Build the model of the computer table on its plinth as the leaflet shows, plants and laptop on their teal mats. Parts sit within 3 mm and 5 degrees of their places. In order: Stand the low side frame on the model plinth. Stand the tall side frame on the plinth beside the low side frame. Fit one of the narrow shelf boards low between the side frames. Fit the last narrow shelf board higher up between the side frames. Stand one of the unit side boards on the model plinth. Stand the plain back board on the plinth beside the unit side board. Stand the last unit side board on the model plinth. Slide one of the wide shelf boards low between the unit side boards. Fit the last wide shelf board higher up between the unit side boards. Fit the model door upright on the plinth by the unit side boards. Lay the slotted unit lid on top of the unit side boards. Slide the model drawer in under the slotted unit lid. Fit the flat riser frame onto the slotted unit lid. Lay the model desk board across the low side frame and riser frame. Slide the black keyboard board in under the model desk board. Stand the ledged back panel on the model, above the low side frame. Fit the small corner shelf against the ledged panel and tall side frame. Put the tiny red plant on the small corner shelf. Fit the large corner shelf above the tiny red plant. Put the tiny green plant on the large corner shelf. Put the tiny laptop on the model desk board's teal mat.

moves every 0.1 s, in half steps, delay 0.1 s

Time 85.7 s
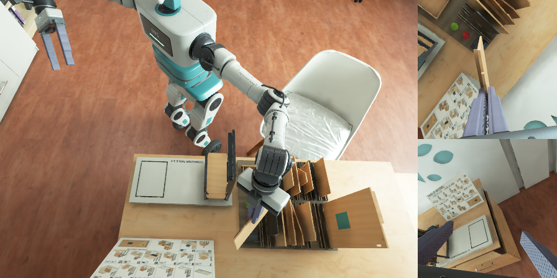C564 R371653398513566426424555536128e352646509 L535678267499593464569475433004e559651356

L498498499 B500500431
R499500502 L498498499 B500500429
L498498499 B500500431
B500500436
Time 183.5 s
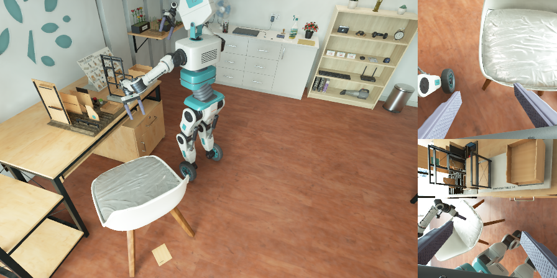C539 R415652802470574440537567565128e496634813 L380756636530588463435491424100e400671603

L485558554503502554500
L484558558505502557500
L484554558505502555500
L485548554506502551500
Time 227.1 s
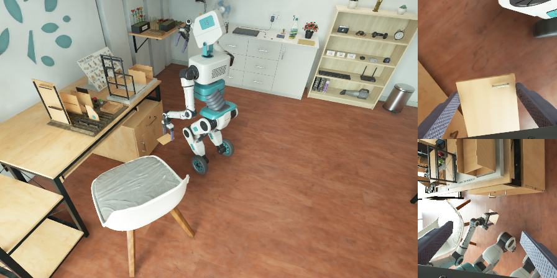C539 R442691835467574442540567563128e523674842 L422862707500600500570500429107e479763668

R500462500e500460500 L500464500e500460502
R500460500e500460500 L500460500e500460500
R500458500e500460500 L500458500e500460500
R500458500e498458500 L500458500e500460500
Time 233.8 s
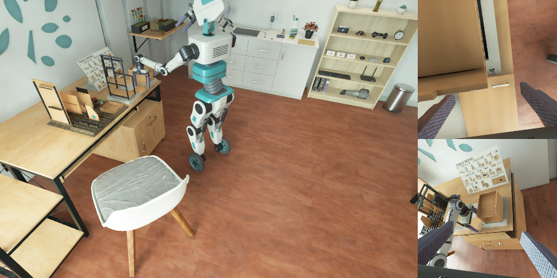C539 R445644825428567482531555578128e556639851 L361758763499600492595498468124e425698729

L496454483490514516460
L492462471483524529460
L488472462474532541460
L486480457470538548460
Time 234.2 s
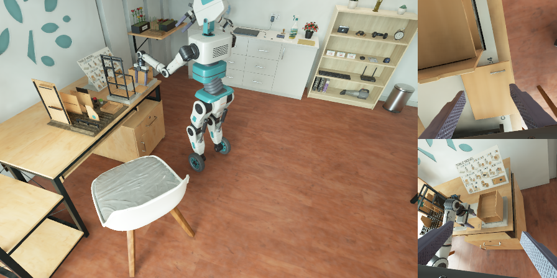C539 R445644825428566482531555578128e556639851 L359749759484598486590508458084e429703727

L486482456467542552460
L488482456467542554471e538558402
L491482459465542551500
L504484468458540546500
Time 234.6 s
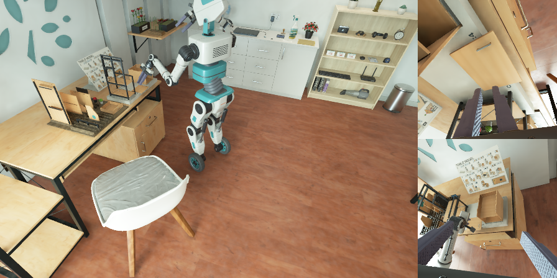C539 R445644825428566482530555578128e556639851 L357745751448582476569524432020e439717710

L515486479453536540500
L529490489446532536500
L542492498439528533500
L547492501435524530500e502500474
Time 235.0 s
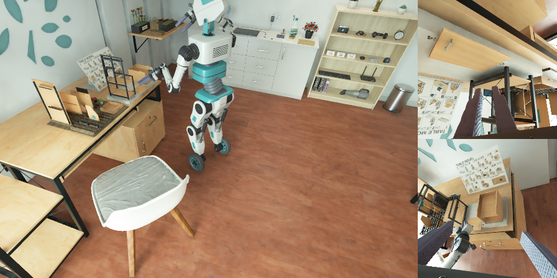C539 R445644825428566482530555578128e556639851 L359741745417550475537516408019e444722692

L549492503435524530500
L550494504435524530500
L552494506436522528500
L550496508436522528500
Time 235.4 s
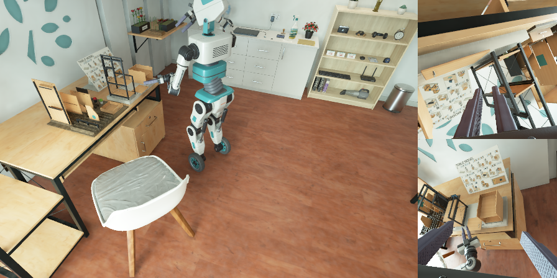C539 R445644825428567482531555578128e556639851 L371740746403511479517469406019e445722686

L547500511436522526500
L536514511435514515500
L522530511434504503500
L505546514434492490500e500504525
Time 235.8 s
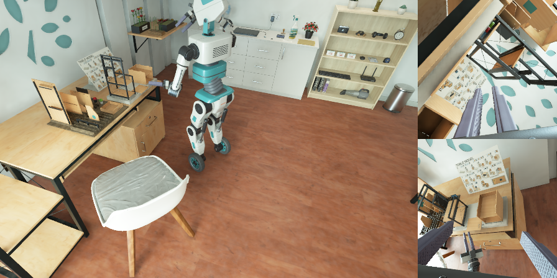C539 R445644825428567482531554578128e556639851 L381740748401487495513429431019e445722682

L493558513434482482500e503504546
L487560509437478479500
L488556507443480480500
L490542506457484483500
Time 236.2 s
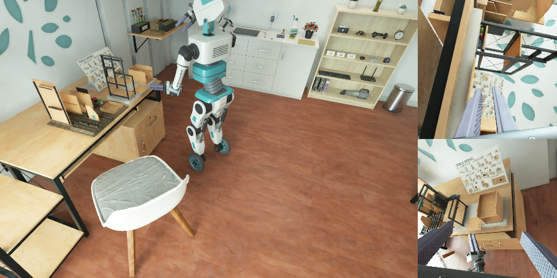C539 R445644825428567482531554578128e556639851 L381752750401494489509404475019e447723690

L495528505470490489500
L498514501485496494500
hold
hold
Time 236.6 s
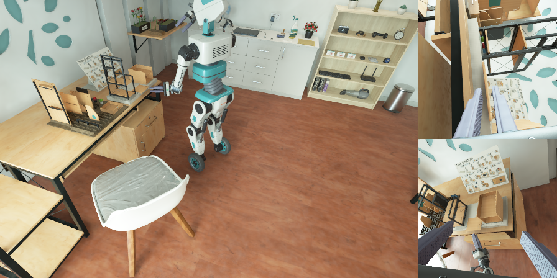C539 R445644825428567482531554578128e556639851 L380759751402498482502400500019e448723699

L486502499500500498500
L470502497501498496500
L462500495
L463502493
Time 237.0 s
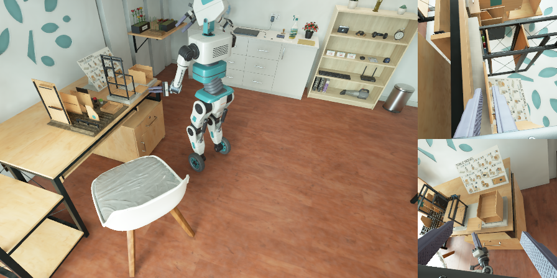C539 R445644825428566482531555578128e556639851 L376759751402500481500400500019e447722699

L472502495
L484500496
L492500498
hold
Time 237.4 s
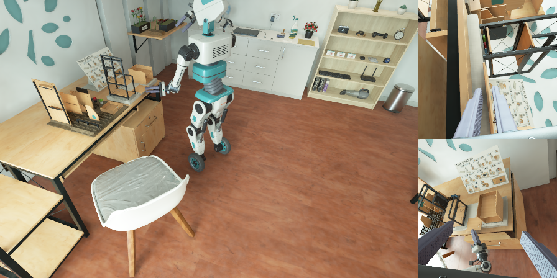C539 R445644825428567482531555578128e556639851 L370759750402500481500400500019e444721698

hold
L500500500500500500481
hold
hold
hold
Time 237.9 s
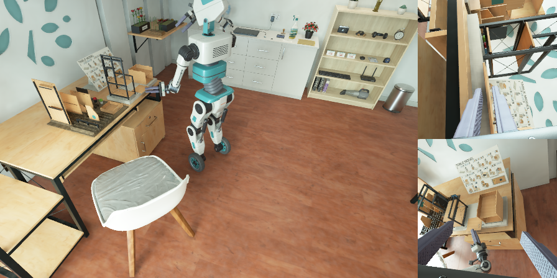C539 R445644825428566482531555578128e556639851 L370759750402500481500400500019e444721698

hold
hold
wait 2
L500486500
L502468500
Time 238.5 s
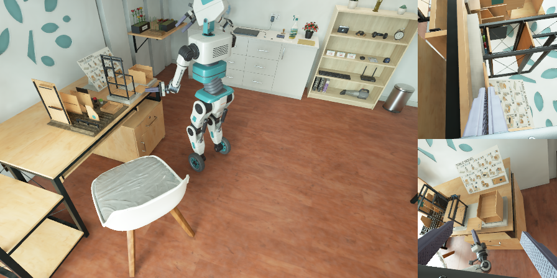C539 R445644825428566482531555578128e556639851 L370759750402501481500400500004e444721698

L502448499
L502434499502504500500
L510430492505512503500
L521430482509524506500
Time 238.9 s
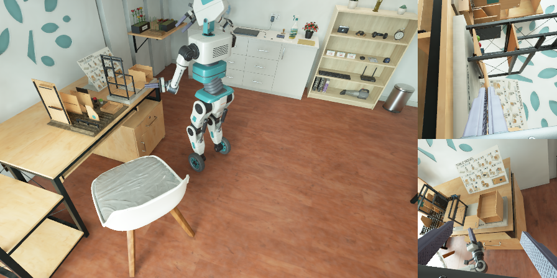C539 R445644825428566482530555578128e556639851 L370747750401502483498400498004e442721692

L535436475515538508500
L548440472520548509500e467454371
L555436484522546511500
L555430501520536511500
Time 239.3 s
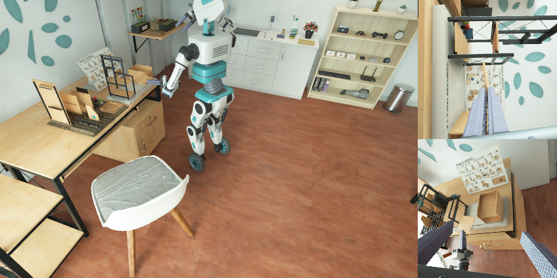C539 R445644825428566482530555578128e556639851 L379733744401497514501401486004e436715667

L556422526519522509500
L553414544515510508500
L549412551512502509500
L545418552511502507500e510528552
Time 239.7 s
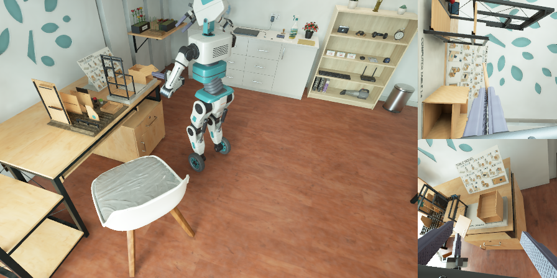C539 R445644825428566482531555578128e556639851 L391715751404489527504404474004e435711660

L533436541509502506500e506520545
L523458526e505512530
L511480513
L503494503502500500500
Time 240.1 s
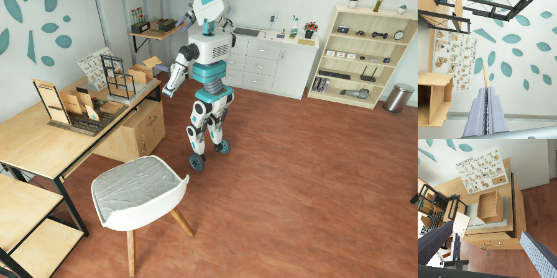C539 R445644825428567482531555578128e556639851 L398703758405485527507405469004e437716669

L500500500
hold
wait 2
B501500504
B503500515
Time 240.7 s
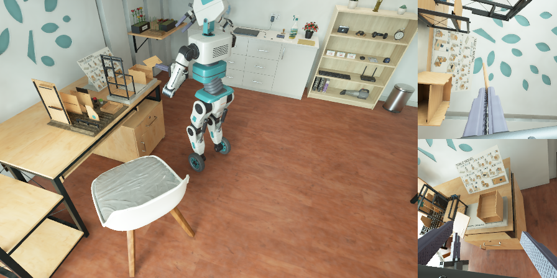C539 R445644825428567482531555578128e556639851 L398702759405484527507405468004e437716670

B507500531
L499502498 B511500545
R496502499 B515501556
L498500500 B517501564
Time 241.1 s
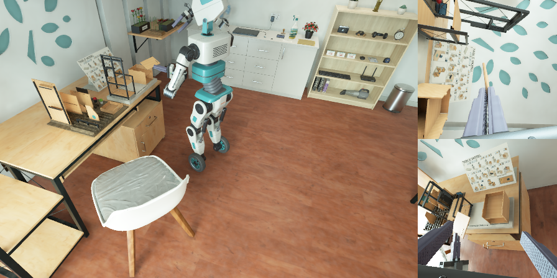C539 R434644820429566476524555580128e543639855 L394702750403484519509405469004e440716664

R497500497 B517501567
R499500498500498502500 B516501566
B515501561
B513501552
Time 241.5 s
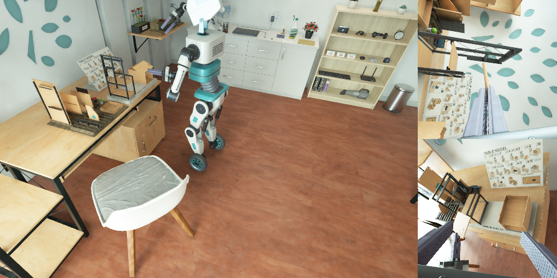C539 R410644804436566461506555583128e510639861 L385702728401484499515405472004e447716654

B510501539
R502498500500502500500 B506500524
R503498503
L501498502
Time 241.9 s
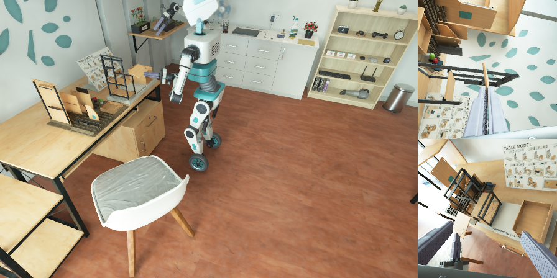C539 R397644793441566454496555584128e489639862 L381702713402484486519405474004e453716648

hold
R500500500
hold
hold
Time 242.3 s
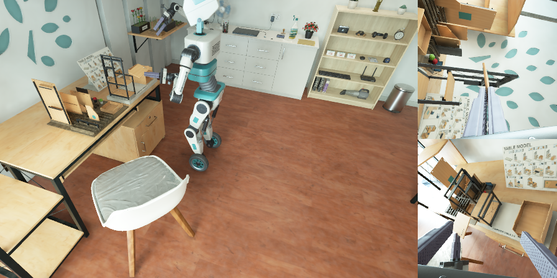C539 R398644793441566454496555584128e489639862 L382702714402484486519405474004e453716648

L503498515493508502500
L503496532482518506500
L506494551471530509500
L508494568462542513500
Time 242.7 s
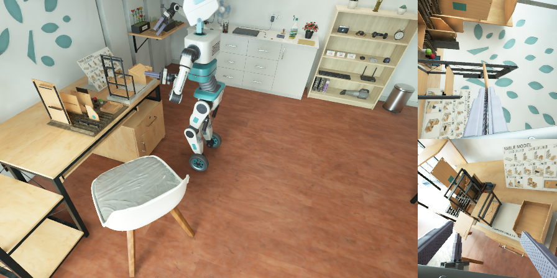C539 R398644793441566454496555584128e489639862 L382702718402481497520404481004e452715646

L512492579457548516500
L515494584453552515500
L517496584451552515500
L519500585453552515500e450434461
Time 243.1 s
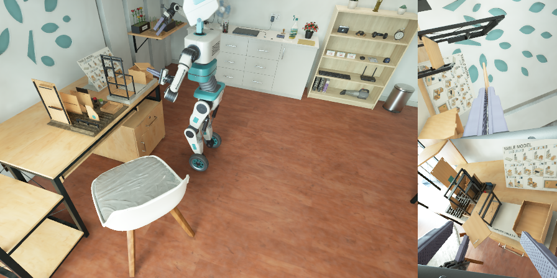C539 R398644793441566454496555584128e489639862 L385700736411476540528404506004e446705636

L519502583453552517500
L516506580450552519500
L509512574452552521500
L502518568453550524500
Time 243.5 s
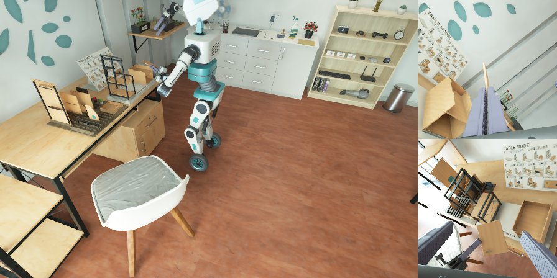C539 R398644793441566454496555584128e489639862 L388701752434486573544414523004e435692630

L493526564453548526500
L488530559452546530500
L485532556452546530500
L485534554454548530500e451490550
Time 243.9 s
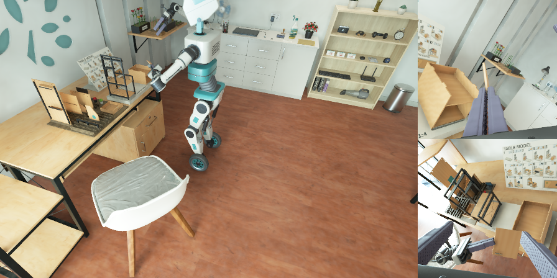C539 R398644793441566454496555584128e489639862 L387708768470511595574439530004e425683632

L484536552454548530500e454500563
L484538548452546530500e446490578
L483538545452546530500e441478593
L481540545452546530500e442466605
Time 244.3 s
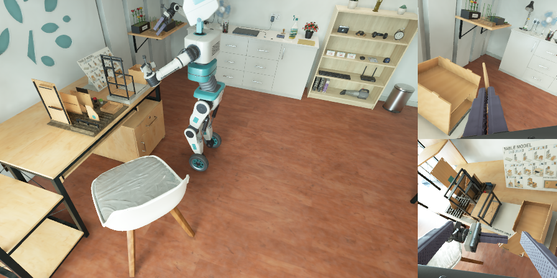C539 R398644793441566454496555584128e489639862 L384714778496537593592464518004e414681646

L481538543453546532500
L480536540453544532500
L479536538456542529500
L478532534459538527500
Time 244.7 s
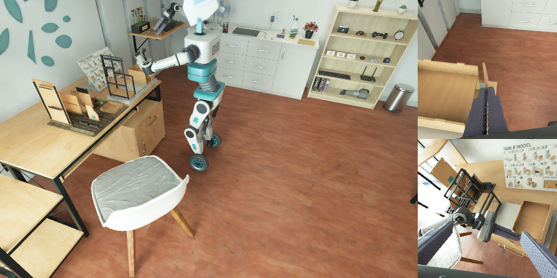C539 R398644793441566454496555584128e489639862 L379724789515572568599491487004e402673672

L482522524468530521500
L488512516480520514500
L494508507490508508500
hold
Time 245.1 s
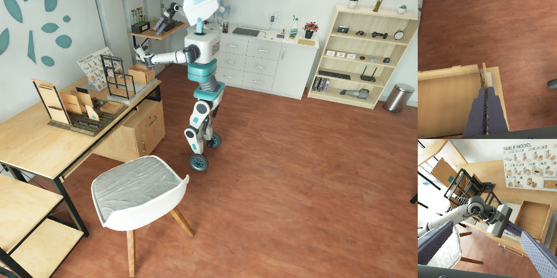C539 R398644793441566454496555584128e489639862 L376728794517586548595499469004e402665696

L498500500500500500500
hold
hold
hold
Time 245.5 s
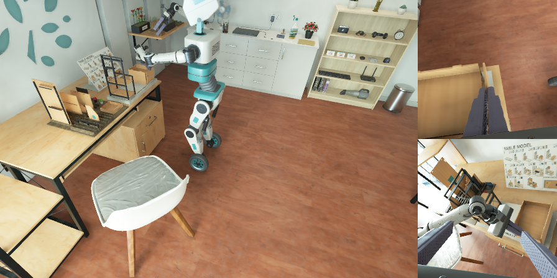C539 R398644793441566454496555584128e489639862 L375728794516587547595500468004e402665697

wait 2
L498502500
L496504499
L496506501
L496508501
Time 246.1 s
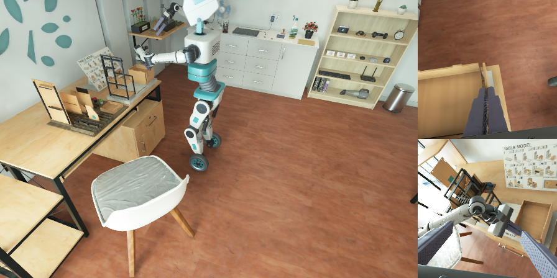C539 R398644793441566454496555584128e489639862 L375729794516587547595500468004e402665698

L494508501502500499500
L496508501
L496508501
L498508500
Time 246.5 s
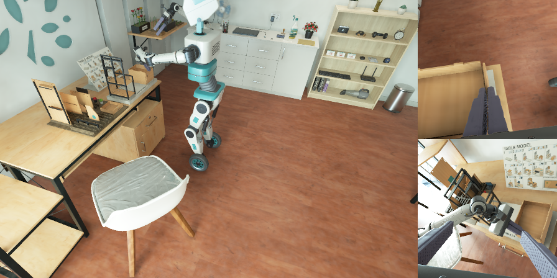C539 R398644793441566454496555584128e489639862 L374730794516586547595500468004e403666698

L500510500
L500512500
L500510500
L498508500
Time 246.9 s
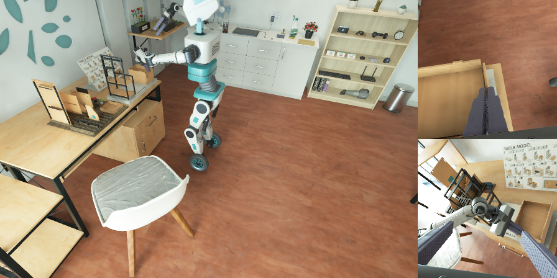C539 R398644793441566454496555584128e489639862 L374733794517586548595500468004e403667699

L498510500
L500512500
L502500500
hold
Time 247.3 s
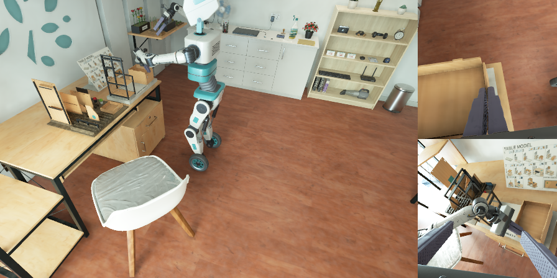C539 R398644793441566454496555584128e489639862 L373734794516586548595500468004e403668699

hold
hold
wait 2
L501500502
L501502502500500500500
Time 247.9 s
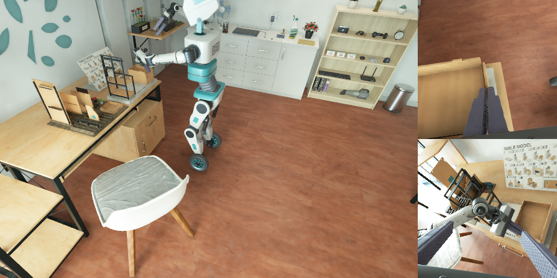C539 R398644793441566454496555584128e489639862 L374734794516587547595500468004e403667699

L501504502498500500500
L501508502
L501512502
L501514502
